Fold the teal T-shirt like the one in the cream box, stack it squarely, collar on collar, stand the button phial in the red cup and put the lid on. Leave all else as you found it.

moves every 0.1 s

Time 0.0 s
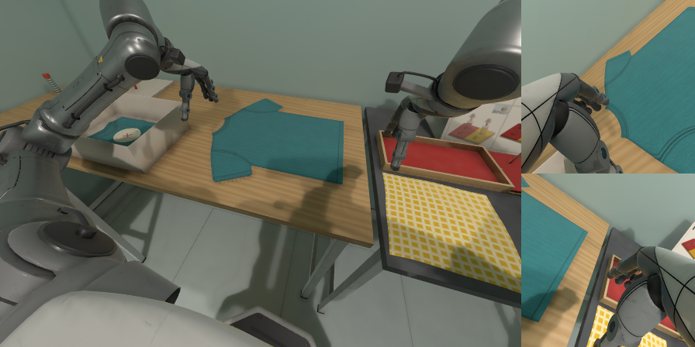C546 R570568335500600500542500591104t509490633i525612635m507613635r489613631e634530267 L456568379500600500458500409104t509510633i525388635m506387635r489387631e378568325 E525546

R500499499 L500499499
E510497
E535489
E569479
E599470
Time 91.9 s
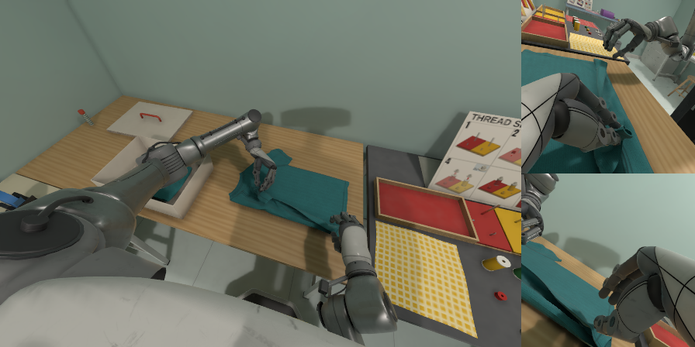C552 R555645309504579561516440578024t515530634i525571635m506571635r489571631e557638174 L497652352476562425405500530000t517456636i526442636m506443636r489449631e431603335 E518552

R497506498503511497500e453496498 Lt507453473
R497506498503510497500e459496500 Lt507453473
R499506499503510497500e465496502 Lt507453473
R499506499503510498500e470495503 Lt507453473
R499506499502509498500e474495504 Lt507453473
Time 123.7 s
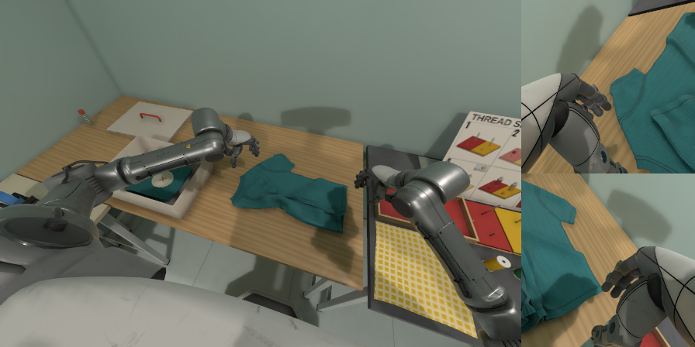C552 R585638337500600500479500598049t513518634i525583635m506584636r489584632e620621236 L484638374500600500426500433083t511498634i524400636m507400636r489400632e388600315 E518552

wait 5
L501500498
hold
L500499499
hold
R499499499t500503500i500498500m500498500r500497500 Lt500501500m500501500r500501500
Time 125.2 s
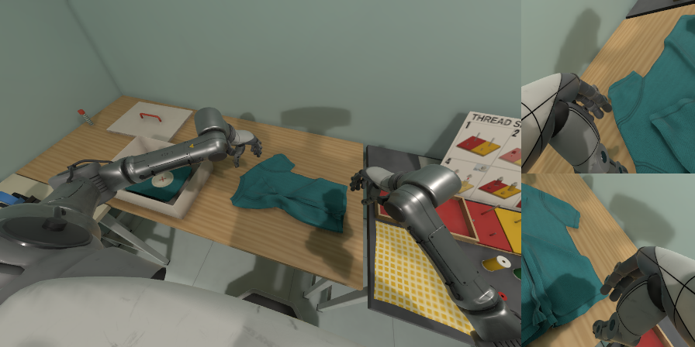C552 R580638336500600501479499598036t514524634i525577635m506577636r489576631e617624236 L486638374500600500425500434077t511497634i524403636m506405636r489404632e390601317 E518552

R478501494502501501500t501504500i500495500m500494500r500496500 L509500500500503500500t500498500m500505500r500504500
R476502494t501504500i500495500m500494500r500496500 L511500500500503500500i500504500m500505500r500504500
R474502494502501500500t501504500i500495500m500494500r500495500 L512500500500503500500t500498500i500504500m500505500r500505500
R472502494503501500500t501504500i500495500m500494500r500495500 L513501500500504500500i500504500m500505500r500505500
R471502494503501501500t501504500i500495500m500494500r500495500 L513501500500504500500t500498500i500504500m500506500r500505500
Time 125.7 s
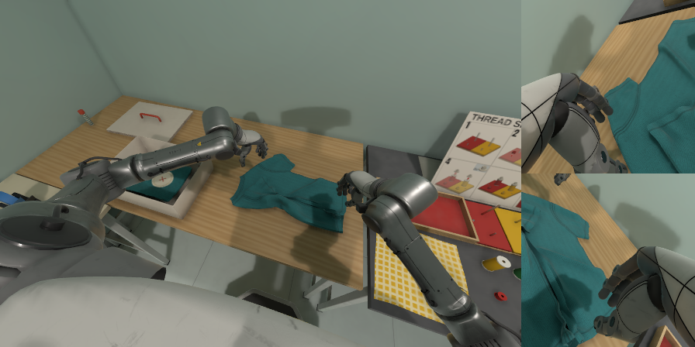C552 R566640333499600506482494598021t515531634i525569636m506567636r489568631e609630236 L492639375500600500420500440066t511494634i524410636m506413636r489412632e394601320 E518552

R470503495502501501500t501504500i500495500m500494500r500495500 L514501500500504499500i500504500m500506500r500505500
R470503495503501501500t501504500i500494500m500494500r500495500 L515502500500505499500t500498500i501504500m500506500r500505500
R469503495503501500500t501504500i500494500m500494500r500495500 L515503500500505500500t500498500i501505500m500506500r500506500
R469504496503502500500t501504500i500494499m500494499r500495500 L516502499500505500500t500497500i500505500m500506500r500506500
R469504497503502501500t501504500i500494499r500495500 L517503498501505500500t501497500i500506500m500506500r500506500
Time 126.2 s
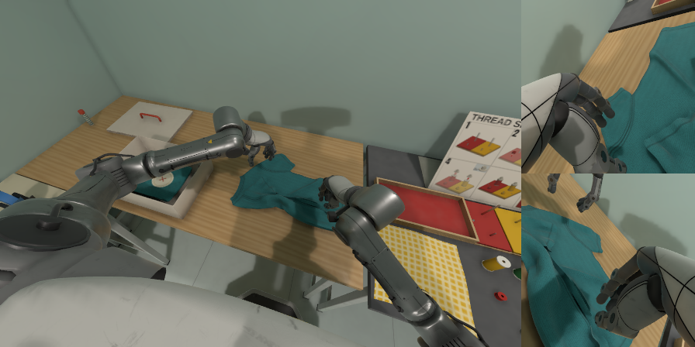C552 R551641331499599510484490598007t516536634i525561636m506558636r489561631e597636237 L499640375500600500416500446057t512492634i525416636m506422636r489420632e401602324 E518552

R470504498503501501500t501504500i500495500r500495500 L517503499501505500500t501497500i500506500m500506500r500506500
R471504499504501501500t501504500m500499500 L517503499500505500500t501496500i500506500m500506500r500506500
R472504501504502501500t501504500 L516505498500505500500t501495500i500506500m500506500r500506500
R472505502503502500500t501504500 L516505498500505499500t501494500i500506500m500506500r500506500
R473505503502502500500t501504500 L516504498500505499500t501493500i500506500m500506500r500506500
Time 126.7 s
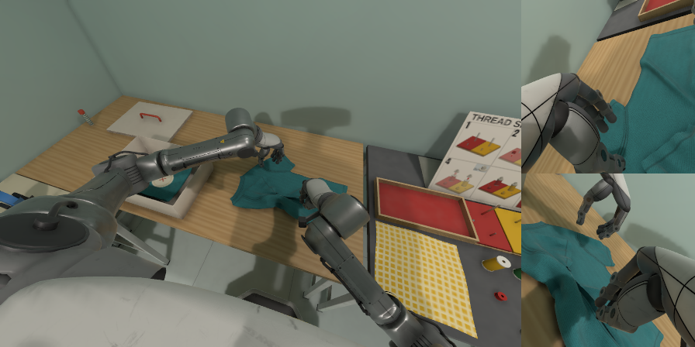C552 R534644332498599517488483598000t517542634i525555636m506555635r489555631e584641237 L509643375500600500411500455039t513485634i525427636m506432636r489430632e408603327 E518552

R473504504502502501500t500501500i499498500e481503509 L516505497500506500500t501493500i500506500m500506500r500506500
R473504505502503501500t500506498i499496498m500498499e488500514 L516505497501506500500t501493500i500506500m500506500r500506500
R475504506502503500500t501511496i498493497m500497499e495497518 L515505497501505500500t501493500i500506500m500506500r500506500
R477505505501503500500t501510496e499495519 L514506497500505500500t501493500i500507500m500506500r500506499
R481505504501502500500t500503499i499498499m500499500e501494518 L514507497500505500500t501493500i500507500m500505500r500506499
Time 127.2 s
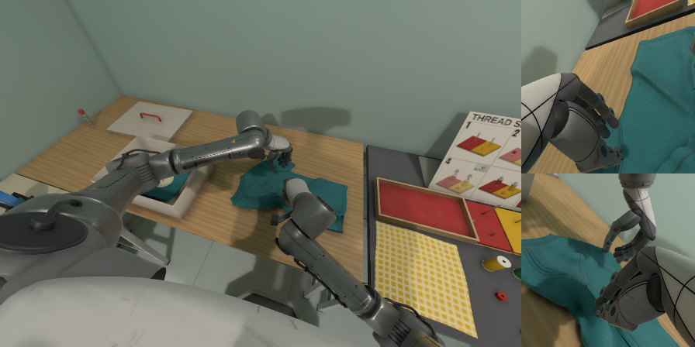C552 R520647335499598519493481598000t518545634i525555635m506554635r489555631e578641244 L517647374500600500407500464019t514474634i525436636m506442636r489440632e414604329 E518552

R485505503501502501500e497497511 L514507497500504500500t501493500i500507499m500504499r500505500
R490505502501502501500e495500504 L513508496500504500500t501493500i500507499m500502499
R494505501501502500500t500503499 L512508496500504501500t501493500
R498506500t500503499 L511508497500504501500t501493500
R499507500t500503499 L511507497500504500500t501494500
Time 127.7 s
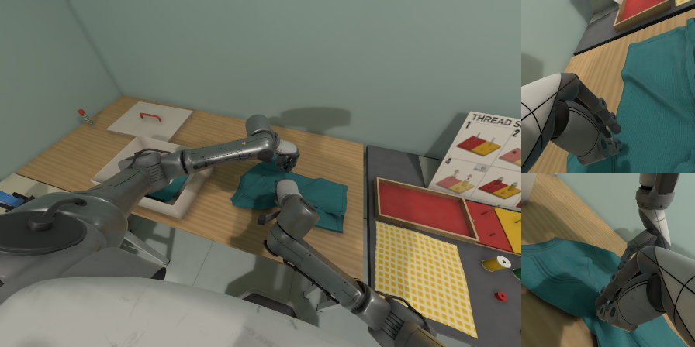C552 R515650337500598521496479598000t517544634i525555635m506554635r489555631e576640247 L524651373499600499404499472002t516464635i525445635m506446635r489444632e421605331 E518552

R500507501t500503499 L509507497500503500500t501494500
R500506501t500503499 L508507496500503500500t501494500
R500505500t500503499 L507506497500503500500t501494500
R501505500t500503499i500496499r500496500 L507505497t500497499i499501500m500501500
R501505500t501508497i499493498m500498499 L505504497501502500500t501492497i499504499m500502499
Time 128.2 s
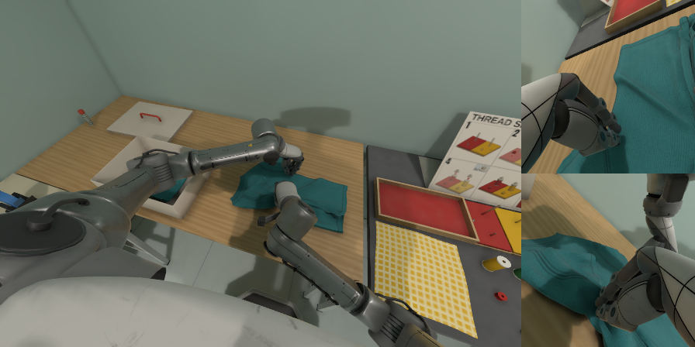C552 R515654338500598521496479598000t517544634i525555635m506554635r489554631e576641246 L528655372499600499403499477000t517456635i525445635m506445635r489445632e425606331 E518552

R501504500t501513495i498490497m500496498 L504504498t501488495i498507497m500503498
Rt501513495 L502502499500501500500t501489496
Rt501512496 Lt500497499i499502499m500501500
Rt501512496 Lm500500501
Rt501513496
Rt501513496 Lt500497499
Rt501513495 Lt500497499m500501499
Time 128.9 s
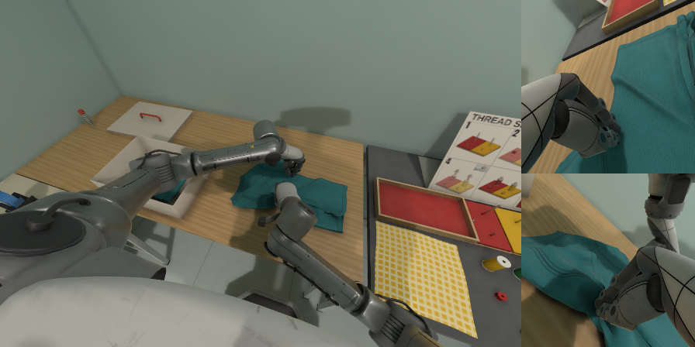C552 R515655338500598521496479598000t518545634i525553635m507552635r489551631e576641245 L529657372499600499402499479000t518456634i525445635m506446635r489445632e425606331 E518552

Rt501513495m499496499 Lt500497499i500503499
Rt501513495
Rt501513495i498491496
Rt501513495m500497498
Rt501513495
Rt501513495
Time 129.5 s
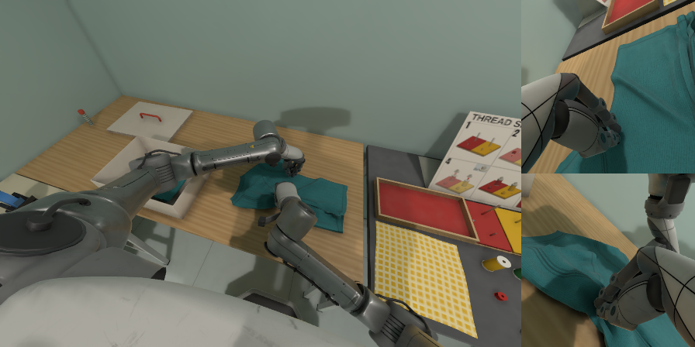C552 R515655338500598521496479598000t518546634i526554635m506552635r489551631e576641245 L529657372499600499402499479000t518456634i525445635m507446635r489445632e425606331 E518552

Rt501513495
Rt501513495
Rt501513495
Rt501513495
Rt501513495
Rt501513495
Rt501513495
Rt501513495
Rt501513495
Rt501513495
Rt501513495
Rt501513495
Rt501513495
Rt501513495
Rt501513495
Rt501513495
Rt501513495
R500502499t501513495 L501501498
R500507500t501513495 L501504498
R501509500t501513495 L500506499
R501508499t501513495 L500506499
R500506499t501513495 L500504499
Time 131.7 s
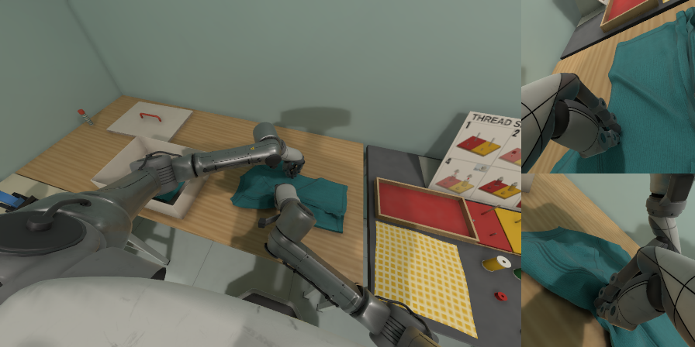C552 R515658338500598521496479598000t518546634i526554635m506552635r489551631e576641244 L529659372499600499402499479000t518456634i525445635m507446635r489445632e426607331 E518552

R501504499t501513496i497491497 L500502499i499504499m500502500r500504500
R501503499t501513496 L500501499t501491497i498506498m500503499
Rt501512495 Lt501486495i498509497m500505498
Rt501513495i497490496m500497499 Lt501487495
Rt501513495 Lt501487495
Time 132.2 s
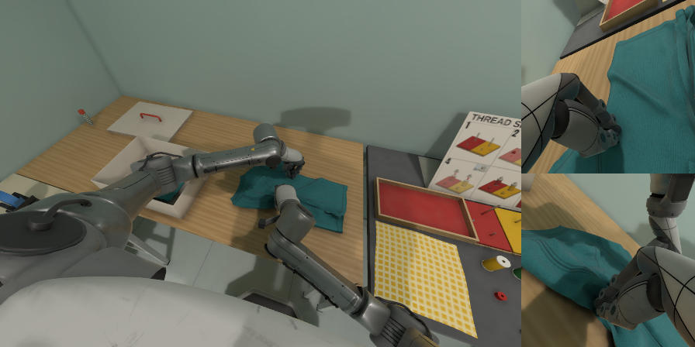C552 R515659338500598521496479598000t518546634i526554636m506551634r489551631e576641244 L529660372499600500402499479000t518455634i525446635m507448634r489448632e426607331 E518552

Rt501513495 Lt501487496
Rt501513495 L500500500t501487496
R500502498t501513495 L500500501t501487496
R500502497t501513495 L501501502t501487495
R499502495t501513495 L501501503t501487495
R499502495t501513495 L500500504t501487495
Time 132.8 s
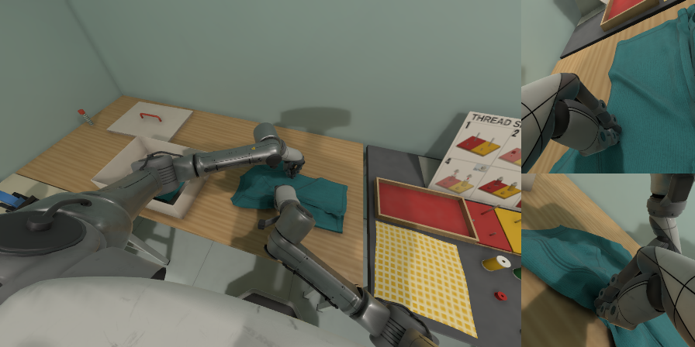C552 R515659338500598521496479598000t518546634i526554636m506551634r489551631e576641243 L529660373499600499402499479000t518455634i526446635m507448635r489448632e427607331 E518552

R498502494t501513495 L500500505t501487495
R498501494t501513495 L501501506t501487495i497509497
R498501493t501513495 L501501506t501487495
R498501493t501513495 L500500506t501487495
R498501493t501513495 L500500506t501487495
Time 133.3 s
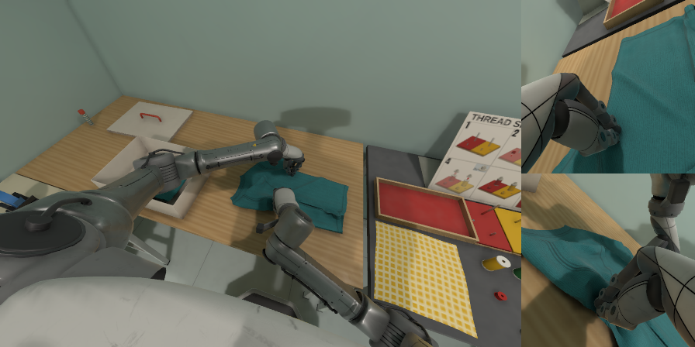C552 R514659335500598521496479598000t518546634i526554636m506551634r489551631e575642241 L530660376499600499402499479000t518454634i525446636m507448635r489448632e428606332 E518552

R498501494t501513495e502500498 L501501506t501487495
R498501494t501513495e503500499 L501501506t501487495
R499502494t501513495 L501500505t501487495
R499502494t501513495 L500500504t501487495
R499501495t501513495 L500501503t501487495
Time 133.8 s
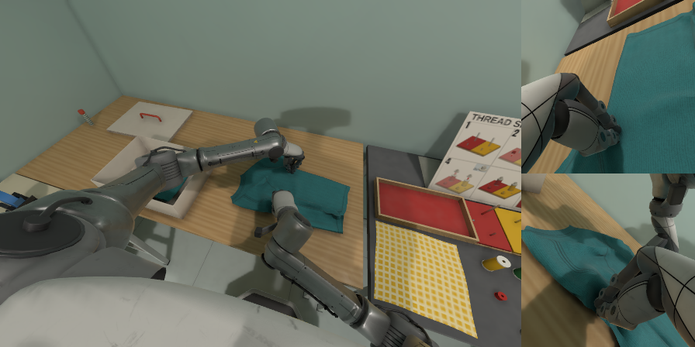C552 R513659332500598521496479598000t518546634i526554636m506551634r489551631e576642240 L530660379499600499402499479000t518455634i525446636m507448635r489448632e429605333 E518552

R499501496t501513495 L500501503t501487495
Rt501513495 Lt501487495
Rt501513495 Lt501487495
Rt501513495 Lt501487495
Rt501513495 Lt501487495
Rt501513495 Lt501487495
R500499499t501513495 L501499500t501487495
R501497499t501513495 L501497500t501487495
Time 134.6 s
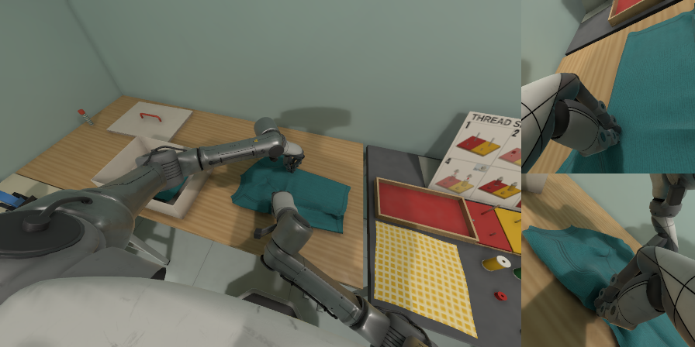C552 R513659332500598521496479598000t518546634i526554636m506551634r489551631e575642240 L530660380499600499402499479000t518455634i525446636m507448635r489448632e430605334 E518552

R502493499t501513495 L501494499t501487495
R504489499t501513495 L502490498t501487495
R505487498t501513495 L504488497t501487495
R506487498t501513495 L505489497t501487495
R508490498t501513495 L506492497t501487495
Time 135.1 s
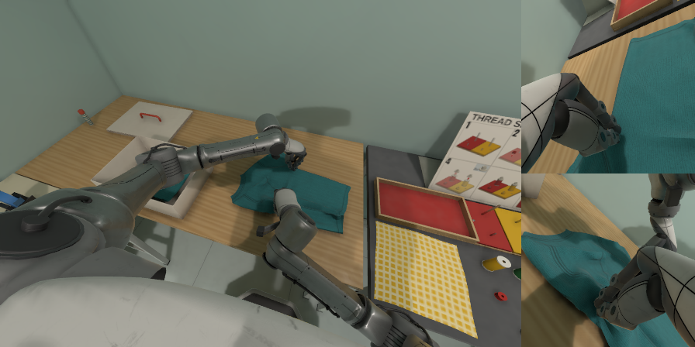C552 R515654331499598521496479598000t518546634i526554636m506551635r489551631e576642241 L531655379499600500402499479000t518454634i525446636m507448635r489448632e430603334 E518552

R510494499t501513495 L507495496t500493498i499504498m499500500r500496500
R514496498500501500500t501513495 L512497493t500493498
R520497496499502500500t500505499i498497499m500501500r500504500 L517499491t501492497m499500499
R526498494t500500499i499500499m500503500e520496492 L524499488t500494498m500500499
R532499492499502500500e525495489 L529499486t500498499i499503499m500499500
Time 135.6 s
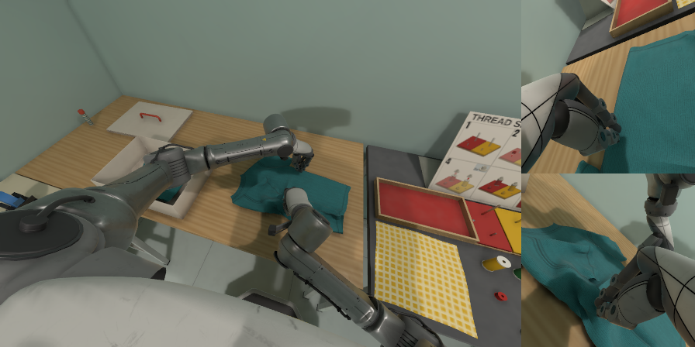C552 R522652330500598520498480598000t518546634i525555636m506552635r489553631e582641238 L537654377499600499402498479000t518454634i525445636m506447635r489445632e436604335 E518552

R536499491t500501499e527495485 L534499483i499503499
R539499490500502500500t501503499m500500501e528494482 L536499481
R540499490499502500500m500499500e529492482 L537499481
R539499490499502500500e528490482 L538499481
R536499492499502500500e525490483 L535499482
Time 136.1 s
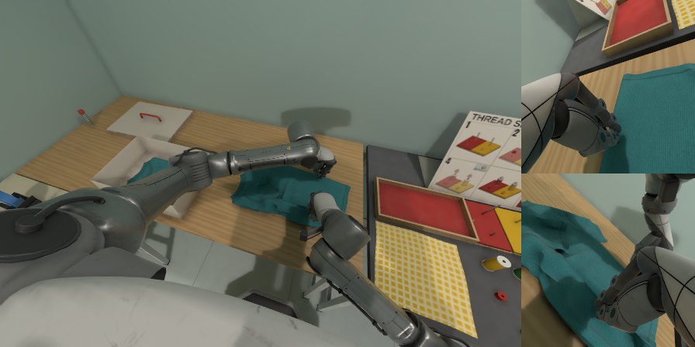C552 R544652325500598519501481598000t517543634i525553635m506554635r489555631e597637228 L558654367498600499402498479000t518455634i525444636m506446635r489445632e452606333 E518552

R532499493499502500500e521491485 L531499484i500502499
R525499494500502499500e517492489 L524499487
R518499496500502499500i501502500 L518498490t500498499
R512502497t501503499i501502500 L512500493
R509505498 L509503494
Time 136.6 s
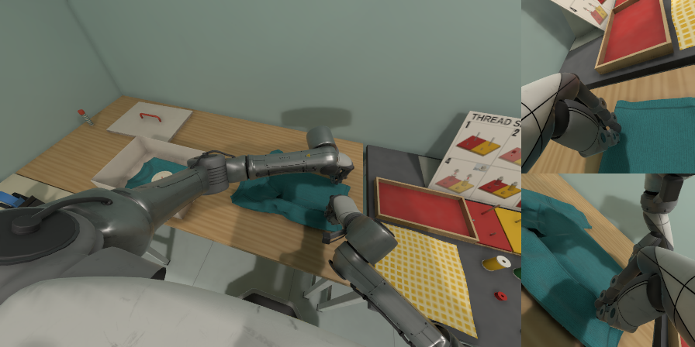C552 R556652323501598518504482598000t517543634i525553635m506553635r489555631e605634222 L570654361498600499402498479000t518455634i526444636m506446635r489445632e462606331 E518552

R507507498 L507506495
R505509499 L505507496
R503511499 L503507496
R502511499t501506498i500498499m500497500r500496500 L502507497
R501509499t502512496i499494498m500495499 L501505498
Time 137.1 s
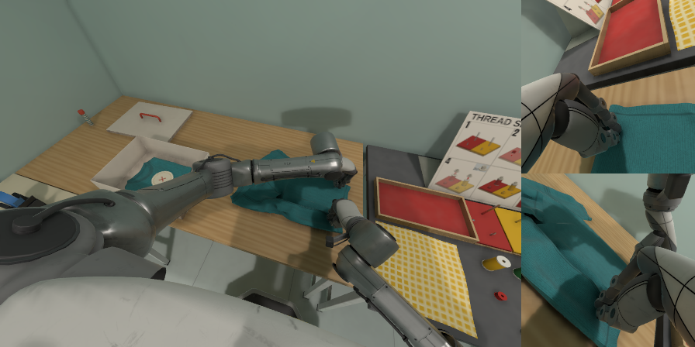C552 R559658322501598517504482598000t517543634i525552635m507553635r489554632e606633218 L573658359498600499402498479000t518455634i526444636m506446635r489445632e466608329 E518552

R500506499t503514495i498493497m500495498 L500504499t501495498i498506498m500504499r500504500
R499504500 L499503499t502490496i498509497m500505498
Rt503513496 Lt501487496i497510497m500505499
Ri497492497 Lt501487496m500504499
Lt501487496
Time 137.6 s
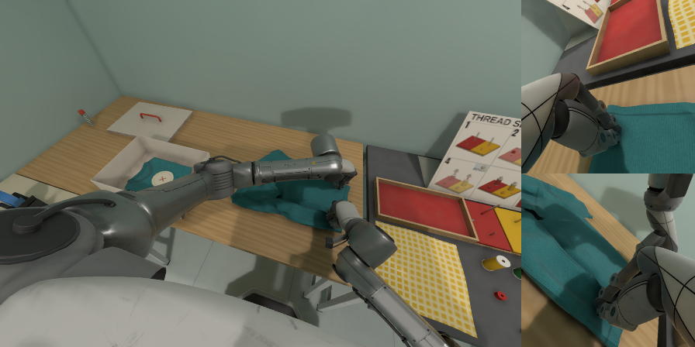C552 R560659323501598518504482598000t518546633i526554636m507551634r489551631e606633218 L574660359499600500402499479000t518454634i525446636m506449635r489448632e466609329 E518552

Rt501512496i497490496 Lt501487495
Rt501512496 Lt501487495i498509496
R499502498t501513496 Lt501486495
Rt501512496 L499500501t501487495
R498501497t501512496 L499501502t501487495
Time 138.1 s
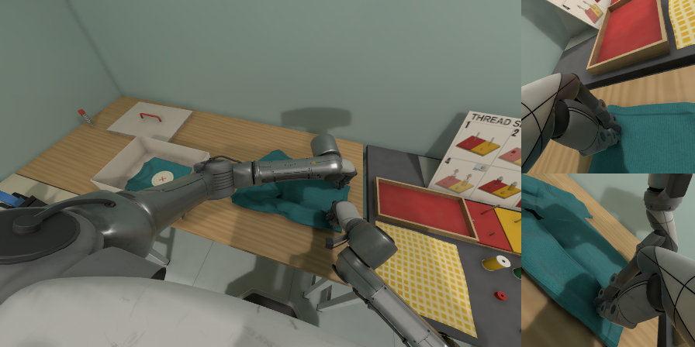C552 R560659322501598518504482598000t518547634i527555636m507552635r489551631e606633217 L574660359499600500402499479000t518454634i525446636m506449635r489448632e466608329 E518552

R498501495t501511496 L499501503t501487495
R498502494t501511496 L499500503t501487495
R498502494t501511496 L499500503t501487495
R497501493t501511496 L500501503t501487495
R497501492t501511496 L500501504t501487495
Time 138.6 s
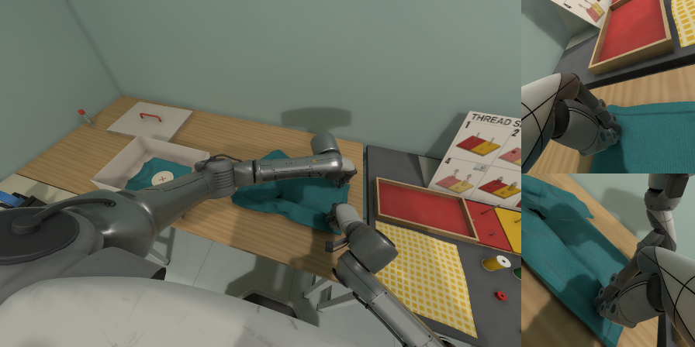C552 R559659320501598518504482598000t518548634i527555636m507552635r489551631e605634215 L574660361499600499402499479000t518454634i525446635m506449635r489448632e467608330 E518552

R498502492t501511496 L499500504t501487495
R498502493t501511496 L499500504t501487495
R498501493t501511496 L500501504t501487495
R498501493t501511496 L500500504t501487495
R498501494t501511496 L500500503t501487495
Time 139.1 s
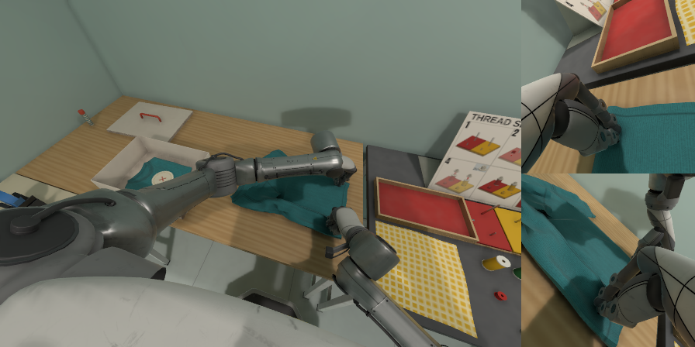C552 R558659317501598518504482598000t518548633i527555636m507552635r489551631e605634212 L575660363499600499402498479000t518454634i525446635m506449635r489448632e468607330 E518552

R498501495t501510496 L500501503t501487495
R498501495t501510496 Lt501487495
R498501496t501510496 L499500502t501487495
Rt501510496 Lt501487495
Rt501510496 Lt501487495
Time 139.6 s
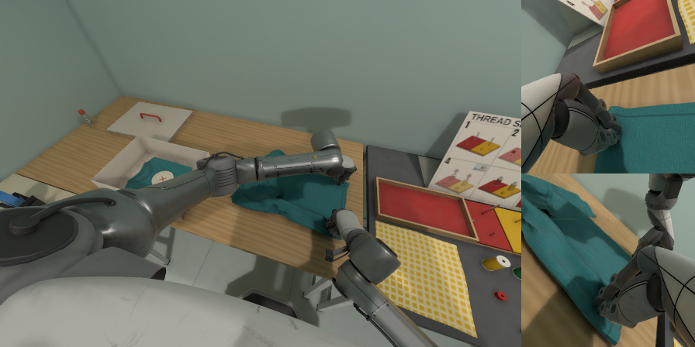C552 R558659315501598518504482598000t518548633i527555636m507552635r489551631e605634210 L575660364499600499402498479000t518454634i525446635m506449635r489448632e469606330 E518552

Rt501510496 Lt501487495
Rt501510496 Lt501487495
Rt501510496 Lt501487495
R498498499t501510496 L499498500t501487495
R498495499t501510496e503498505 L498495500t501487495
R497491500t501511496 L498492500t501487495
R497488501t501511496 L497490500t501487495
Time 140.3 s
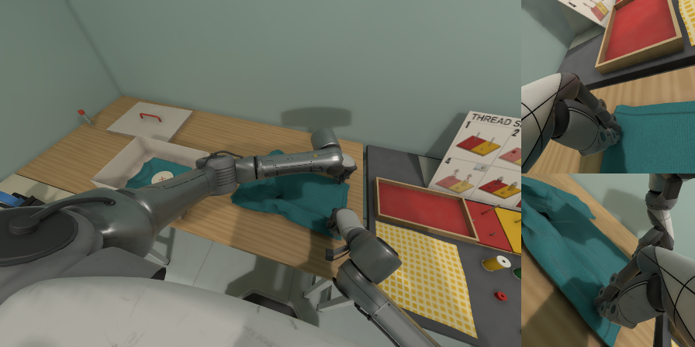C552 R558657315501598518504482598000t518548633i527555636m507551635r489551631e605633211 L575658364499600500402498479000t518454634i525446636m506449635r489448632e468606331 E518552

R495486501t501511496 L495490500t501487495m500503498
R494486502t501511496 L494490501t501487495
R493489503t501511496 L492492502t501487495
R492492505t500503499i497495498m499501500r500502500 L490495503t500493498i498505498m500499499r500496500
R488493507500499500500t500503499i497496498m499502500r500504500 L485497504t500492497
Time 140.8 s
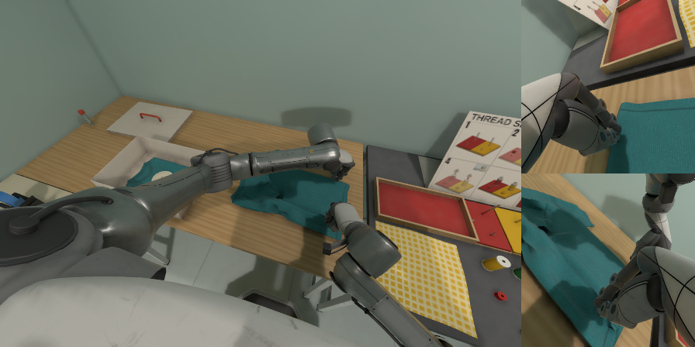C552 R555652317501598518504482598000t518547634i526555636m507552635r489551631e604634216 L572654365499600500402499479000t518454634i525445636m507449635r489448632e465605332 E518552

R483494509500498500500t500504499m500501500 L478498506t500494498i499505498
R478495512500498500500t500505498 L472499508t500499499i500503499m500499500
R475495515500498500500t500501499i499496498m500501500e486505528 L467499510
R472495516500498500500t500500499i500497499e484504531 L463498511
R470496517500498500500 L461498512
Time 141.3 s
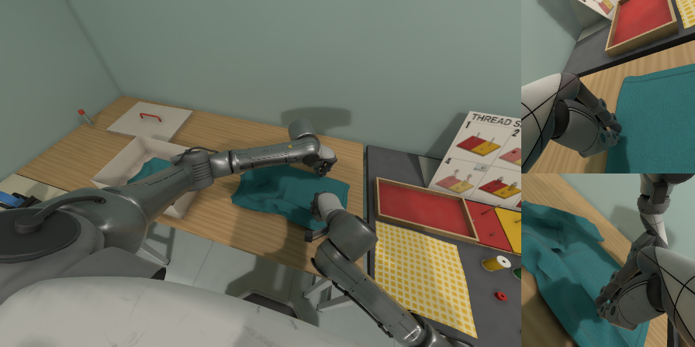C552 R544649324500598517501483598000t518547633i525556636m506553634r489555631e597637229 L557654370499600500402499479000t518454633i526444636m507447634r489445632e451606334 E518552

R469497517500498500500 L461498512i499502499
R470497517500498500500 L462499511e469494504
R472497516500498500500 L466499511
R474498515500498500500 L470500510
R478498512 L476500507
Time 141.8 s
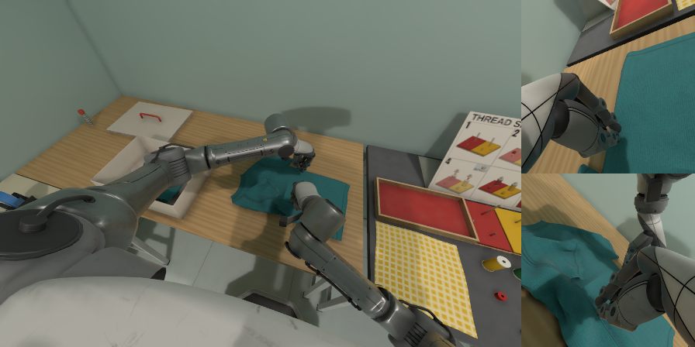C552 R529648333500599517497483599000t518546633i526556636m506553634r489555631e586639242 L538654376499600500402499479000t518454633i526444636m507447634r489445632e435604335 E518552

R482499510501499500500 L481499506
R485499508e492498513 L487500504
R488501506 L490503503
R490501505 L493505502
R492501504 L494505501
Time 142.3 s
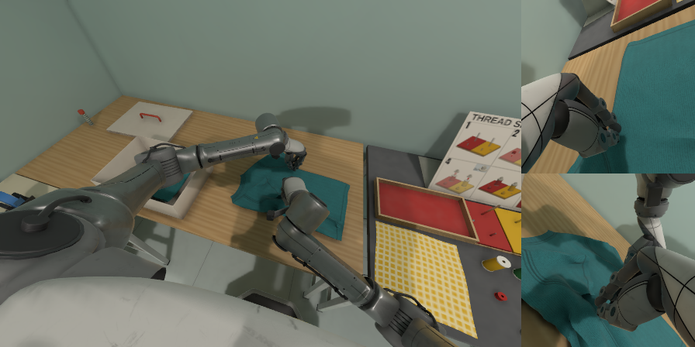C552 R520649338500598517497483598000t518546633i526556636m506553634r489555631e580639248 L531655379499600500402499479000t518454633i526444636m507447634r489445632e429603334 E518552

R494501503 L496504500
R495501502 L497504500
hold
R500500499
hold
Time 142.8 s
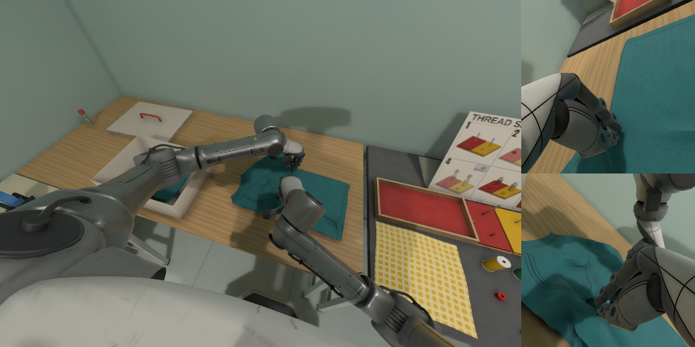C552 R519649339500598518497482598000t518546633i526556636m506553634r489555631e578639249 L530657379499600499402499479000t518454633i526444636m507447634r489445632e429604334 E518552

hold
hold
hold
R498502500e504498505 L500500499
R496504500e507496507
R495507501i499498499e507496507 L500502499t500499499
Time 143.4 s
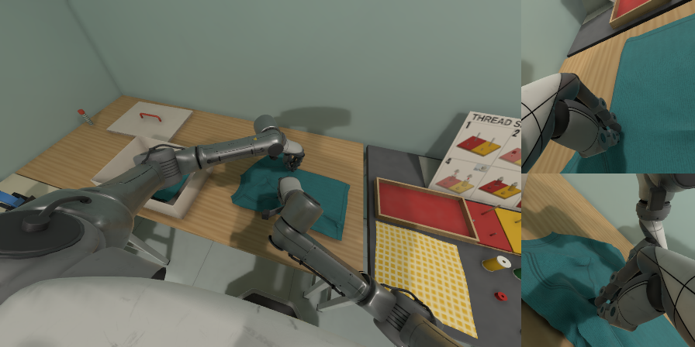C552 R518651339500598518497482598000t518546633i526556636m506553634r489555631e580638251 L530657379499600499402499479000t518454633i526444636m507447634r489445632e429604334 E518552

R495509500e505497505 L500502499
R495511498e503499501 L500503499
R496511497e500501497 L500503499
R497511495i499496499m500498500r500498500 L500503499
R497510494t501506498i498491498m500497500r500496500 L501502499
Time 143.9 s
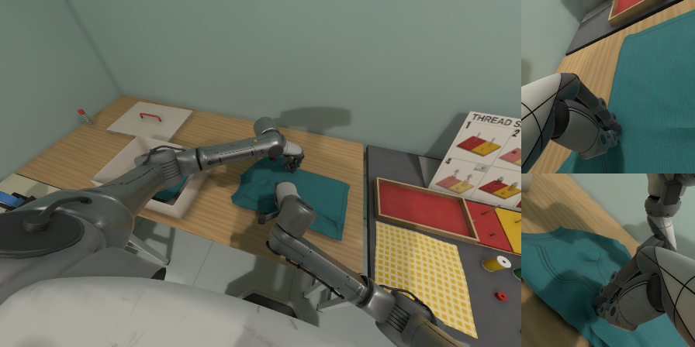C552 R515657338500598518497482598000t518546633i525556636m506552634r489554632e580638250 L529659379499600499402499479000t518455633i526444636m507447634r489445632e429604333 E518552

R498509495t502511496i498488496m500496499 L501501499t501494498i498507498m500504500r500504500
R499507496m500496499 L500501499t502488496i498510497m499505499
R499503497t502512496i497490496 L500501499
Rt501512496i496490496
Rt501511496 Lt502488496i497508497
Rt501511496 Lt501487496i497508497
Rt501511496 Lt501487496
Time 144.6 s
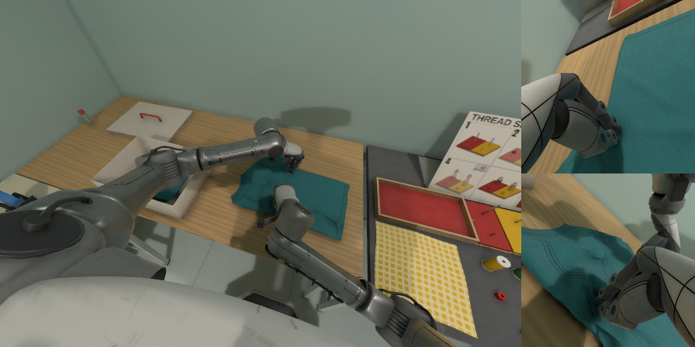C552 R515659337500598518497482598000t518548633i527555636m506551635r489551631e580639248 L530660380499600500402499479000t518454634i526446636m506449635r489448632e429605333 E518552

R500501498t501511496 Lt501487496
R500501497t501511496 Lt501487495
R499501495t501511496 Lt501487495
R499502494t501511496 Lt501487495i497509496
R498502494t501511496 Lt501487495
R498501494t501510496 Lt501487495
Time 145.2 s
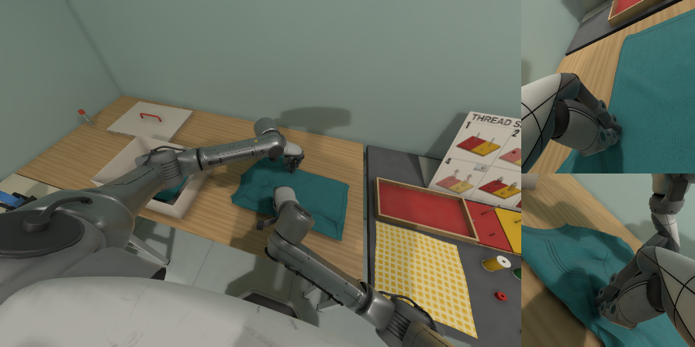C552 R514659336500598518497482598000t518548633i527555636m506552635r489551631e580639247 L530660380499600499402499479000t518454634i526446636m506449635r489448632e429605333 E518552

R498501493t501510496 Lt501487495
R498502492t501510496 Lt501487495
R498502492t501510496 Lt501487495
R498501493t501510496 Lt501487495
R498501493t501510496 Lt501487495
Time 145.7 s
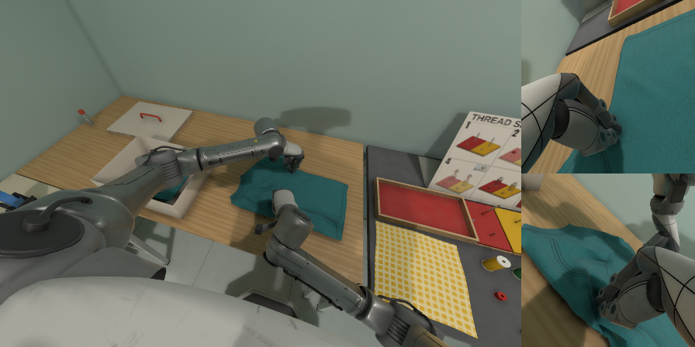C552 R513659333500598518497482598000t518549633i527555636m506552635r489551631e579640245 L530660380499600499402499479000t518453634i526446636m506449635r489448632e429605333 E518552

R499502494t501510496 Lt501487495
R499502495t501510496 Lt501487495
R499501495t501510496 Lt501487495
Rt501510496 Lt501487495
Rt501510496 Lt501487495
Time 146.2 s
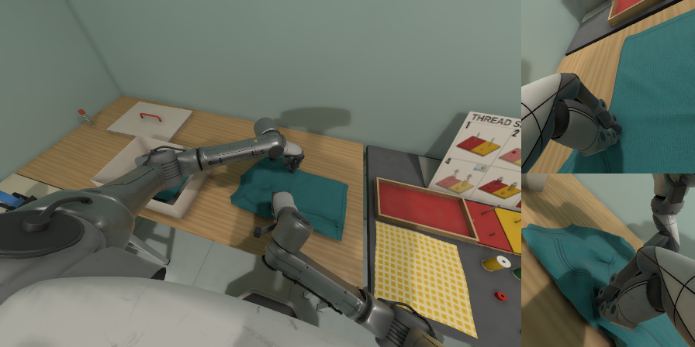C552 R513659331500598518497482598000t518548633i527555636m506552635r489551631e579641244 L530660380499600499402499479000t518453634i526446636m506449635r489448632e429605333 E518552

Rt501510496 Lt501487495
Rt501510496 Lt501487495
Rt501510496 Lt501487495
R500500499t500508497i496491497m500498499r500502500 L500500499t501490496i497508497m500501499r500498500
R500498499t499496500i499501500m500509501r499509501 L500499499t499502499i499497500m501491501r499491500
R500494499t497482501i499515500m500521500r500520501 L500497499t497517501i500484501m501479501r500480501
R500491499t496476501i500518500m500524500r500523501 L500495499t496522501i501480501m501476501r500478500
R500488499t496476501i500519501r500515500e502497507 L500493499t497519501i500478499m500483500
